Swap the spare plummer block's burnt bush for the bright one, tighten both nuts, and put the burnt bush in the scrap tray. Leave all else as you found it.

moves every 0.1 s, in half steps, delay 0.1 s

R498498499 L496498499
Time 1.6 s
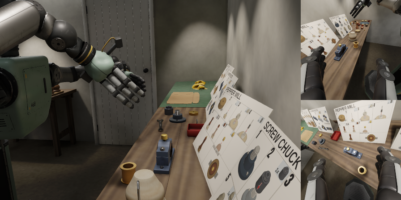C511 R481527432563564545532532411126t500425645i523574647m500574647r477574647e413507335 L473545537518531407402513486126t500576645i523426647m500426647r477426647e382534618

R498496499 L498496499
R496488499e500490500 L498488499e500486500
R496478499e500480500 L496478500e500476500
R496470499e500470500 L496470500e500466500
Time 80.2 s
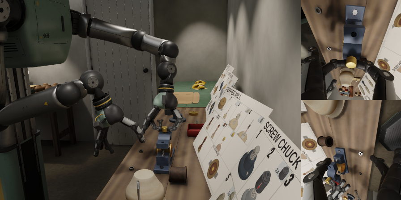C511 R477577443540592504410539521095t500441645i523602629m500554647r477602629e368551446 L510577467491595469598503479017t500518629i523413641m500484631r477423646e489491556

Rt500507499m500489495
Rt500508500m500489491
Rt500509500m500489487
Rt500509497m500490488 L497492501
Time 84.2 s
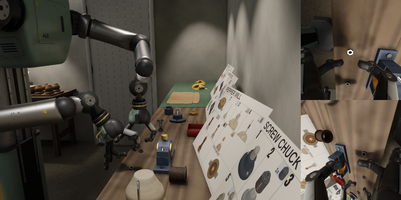C511 R480588450558582505420555522028t500476629i523601631m500522630r477601631e370544399 L486598493500600500598500480032t500525629i523401632m500476631r477399631e487497560

L497502501
L497500501i500496496
hold
hold
Re506500496 Li500496496
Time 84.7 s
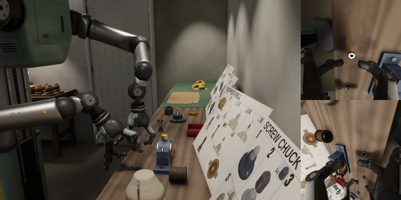C511 R480588450558582505420555522028t500476629i523601631m500522630r477601631e370544399 L486599493501600500598500480032t500525629i523401633m500476631r477399631e487497560

Re522490472
Re539478451
R500498500e546472445 Li500496496
Re549470448
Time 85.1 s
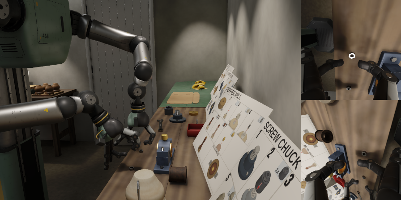C511 R480588450558581505420556522028t500476629i523601631m500522630r477601631e377539389 L486599493501600500598500480032t500525629i523402633m500476631r477399631e487497560

Re549470453
Re549470459
Re550468462 Li500496496
Re550466466
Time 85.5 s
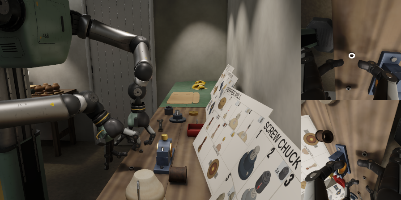C511 R481588450558581505420555522028t500476629i523601631m500522630r477601631e388532379 L486599493500600500598500480032t500525629i523402633m500476631r477399631e487497560

Re551464469
R497500501500500500500e552464473 Li500494494
Re552464478
Re550464481
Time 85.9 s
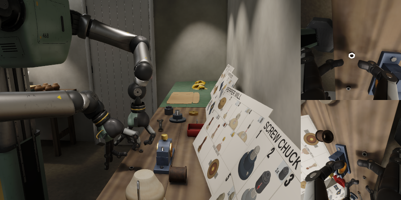C511 R480588450558581505420556522028t500476629i523601631m500522630r477601631e399523372 L486599493500600500598500480032t500525629i523402633m500476631r477399631e487497560

R499498502e553462485 Li500496496
Re555460487
Re554460489
Re554458494
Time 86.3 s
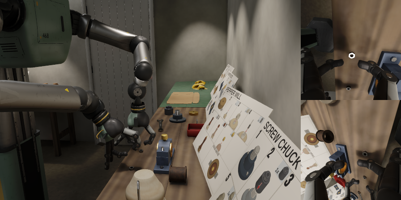C511 R480588450558581505420555522028t500476629i523601631m500522630r477601631e408517370 L486599493500600500598500480032t500525629i523401633m500476631r477399631e487497560

Re555458496
Re556456501 Li500496496
Re556456505
R499498502500500500500e557452508
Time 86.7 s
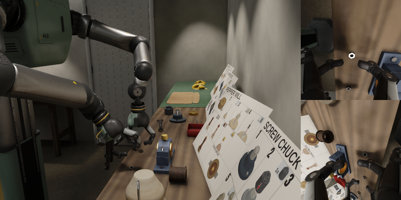C511 R480588450558582505420555522028t500476629i523601631m500522630r477601631e420507369 L486599493500600500598500480032t500525629i523402633m500476631r477399631e487497560

Re558452512
Re560450517 Li500496496
Re559448524
Re556450527
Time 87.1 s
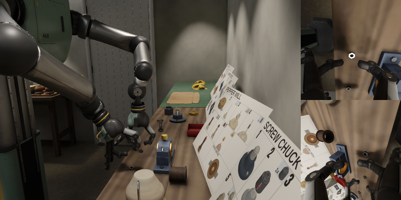C511 R480588450558582505420555522028t500476629i523601631m500522630r477601631e436493372 L486599493500600500598500480032t500525629i523402633m500476631r477399631e487497560

hold
Li500496496
hold
hold
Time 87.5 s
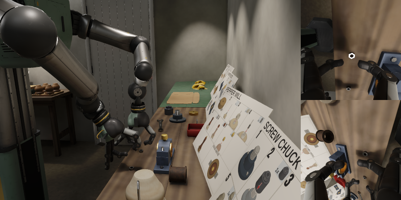C511 R480588450557582505419555522028t500476629i523601631m500522630r477601631e439490374 L486599493500600500598500480032t500525629i523402633m500476631r477399631e487497560

hold
R500504506500500506500 Li500496496
R501508509499500514500
R500512511497500523500
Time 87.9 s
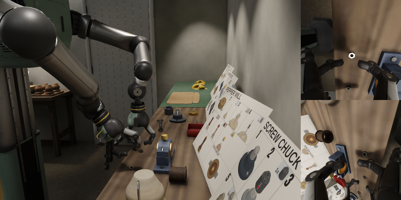C511 R480589450554584505418552522028t500476629i523601631m500522630r477601631e440492375 L486599493500600500598500480032t500525629i523402634m500476631r477399631e487497560

R497514512497500529500
R497518514497500533500 Li500496496
R499518513496500533500
R499516514496500533500
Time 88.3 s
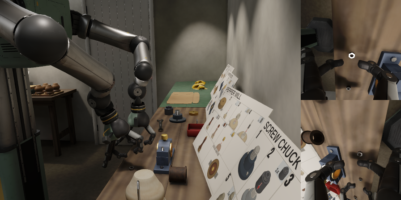C511 R480592452538592504409536521028t500476629i523601631m500522630r477601631e444493381 L486599493500600500598500480032t500525629i523403634m500476631r477399631e487497560

R497516514496500533500
R497518512496500531500 Li500496497
R499516513497500529500
R498512510499500525500e525500540
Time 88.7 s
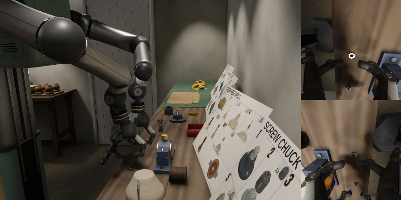C511 R479597455512599501403512520028t500476629i523601631m500522630r477601631e452494392 L486599493500600500598500480032t500525629i523402633m500476631r477399631e487497560

R497508507500500517500 Li500496496
R499504504499500508500
R497502503499500504500 Li500496497
Li500498498
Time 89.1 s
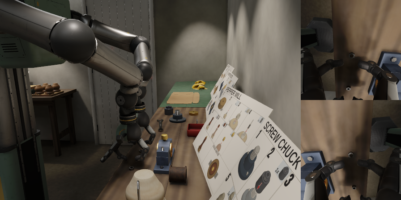C511 R479599457501600500402501520028t500476629i523601631m500522630r477601631e454494395 L486599493500600500598500480032t500525629i523401632m500476631r477399631e487497560

Li500497497
hold
hold
R499516497 L500516500500506500500r500498498
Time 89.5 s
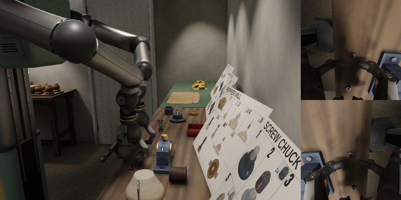C511 R479599457500600500402500520028t500476629i523601631m500522630r477601631e455494396 L486599493500600500598500480032t500525629i523398629m500476631r477399631e487497560

R497532497 L503532499499510502500t500498499i500501501m500504498r500499499
R496532499 L502532501499508502500t500499500i500499500m500501500r500498498
R498522499 L502522501i500500501m500502500r500498498
R498516499 L499518502t500496499i500504503m500505499r500500499
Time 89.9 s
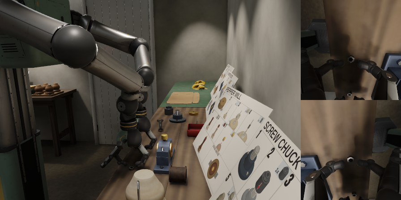C511 R479605456500600500402500520028t500476629i523601631m500522630r477601631e454497397 L487605493499600500597501475029t500524628i523397629m500478630r477400631e486500559

R497514501 L497514501t500501500i500501500m500500501r500498498
R497508501 L497508501t500497499i500501501m500504499r500498498
Lt500500501i500497498m500498501r500496496
hold
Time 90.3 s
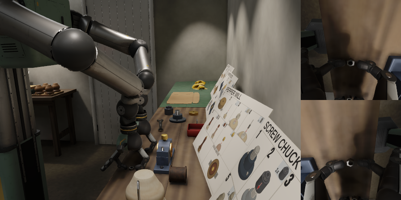C511 R479608456500600500402500520028t500476629i523601631m500522630r477601631e454499398 L487608493500600500597500475025t500523628i523398630m500481630r477402633e486501558

L498498499m500498501
Rt500502500i500502498m500499500r500502498 Lt500499500m500502500
Rt500505500m500495500 Lt500495500m500505500r500495496
hold
Rt500504500m500495500 Lm500505500
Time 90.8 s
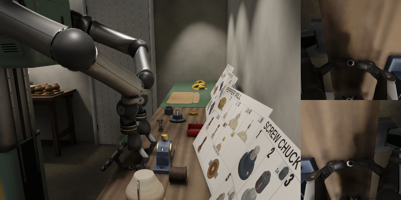C511 R479608456500600500402500520025t500478629i523601631m500520630r477601631e454499398 L487608493500600500597500475024t500522629i523397629m500481630r477402633e486501558

Rt500503500m500495500 Lt500497500m500505500
Rm500496500 Lt500497500m500505500
Rt500503500m500495500 Lt500500501m500501500
Rt500499500m500499500 Lt500500499m500502498r500500499
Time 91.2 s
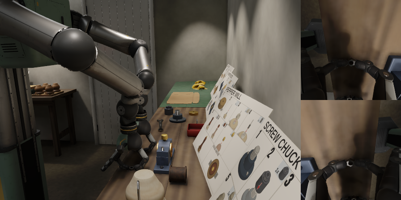C511 R479608456500600500402500520015t500482629i523600631m500515630r477600631e454499398 L487608493500600500597500475015t500518629i523397629m500486631r477398630e486501558

Rt500501499i500501499m500497499r500501499 Lt500498498i500503503m500505497r500502502
Rt500503498i500498501m500494497r500498501 Lt500497497i500507506m500508495r500505505
Rt500504497i500495504m500493496r500495504 Li500508506m500507497r500507505
Ri500494505r500494505 Lt500495498i500507506m500507497r500507505
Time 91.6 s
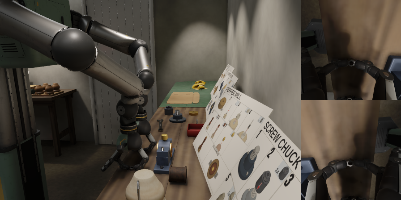C511 R479608456500600500402500520013t500482629i523597634m500513630r477597634e454499398 L487608493500600500597500475013t500518628i523401633m500487629r477403634e486501558

Rt500505498i500495504m500493497r500495503 Li500506505r500507505
Ri500497502r500497502 Li500507504r500507504
Ri500497502r500497502 Lm500507497r500507504
Rt500505498m500492496r500494504 Li500502502r500506504
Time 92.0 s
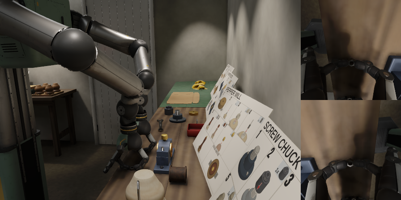C511 R479608456500600500402500520012t500483628i523591639m500513630r477591639e454499398 L487608493500600500597500475013t500517628i523411640m500487630r477412640e486501558

Ri500497502r500495503 Lr500507504
hold
L497498501i500499499r500502501
R497494501r500498501 L497492501i500502501r500501500
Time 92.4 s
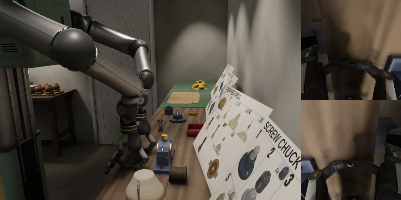C511 R479608456500600500402500520012t500483628i523588641m500513630r477585642e454499398 L487608493500600500597500475012t500517628i523412641m500487630r477419644e486501558

R497486501 L497486501
R498480499 L498482499i500504502r500502500
R498478499r500498501 L498480499r500503501
R500474500 L498474499i500504502
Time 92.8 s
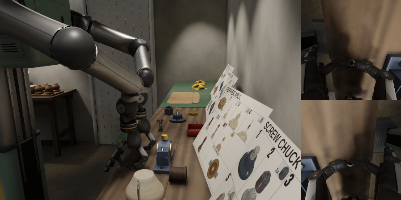C511 R479605456500600500402500520012t500483628i523587641m500513630r477584643e454498397 L487606493500600500597500475012t500517628i523414642m500487630r477420644e486500559

R500472500 L499470502
R497480501r500498501 L500478500i500504502
R497490501
L497498501
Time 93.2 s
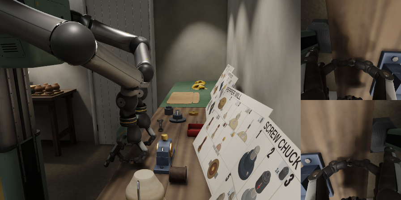C511 R479600456501600500402501520012t500483628i523587641m500513630r477582644e454495396 L487600493500600500597500475012t500517628i523419644m500487630r477422645e487498560

hold
hold
hold
R506482500 L487480506501496498500
R519462501502496501500 L483460510501490498500
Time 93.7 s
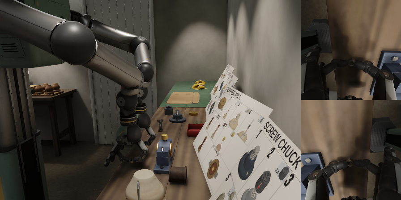C511 R479600456500600500402500520012t500483628i523587641m500513630r477581644e454494396 L487600493500600500597500476012t500517628i523420644m500487630r477423645e487497560

R532448500502494501500 L509446510501484498500e514454508
R545442501500492500500 L543440504501480498500e521434496
R560444500499490502500 L571444496503482499500
R570454502499488502500 L583456492502486501500e514452482
